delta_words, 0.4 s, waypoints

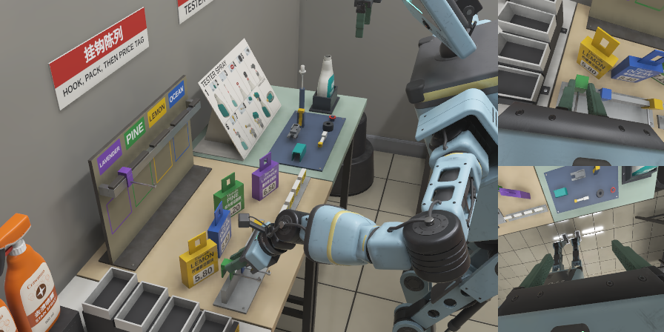R 327 552 1581, 0 100 0, 34 0 94, 110. L -52 888 943, -67 71 25, 34 0 94, 23. Base. Camera 997, -1 55 84, 100 2 0

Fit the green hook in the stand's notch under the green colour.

R right 0 L left 52 up 96 away 90 tipaway 0 close 23 B500500500
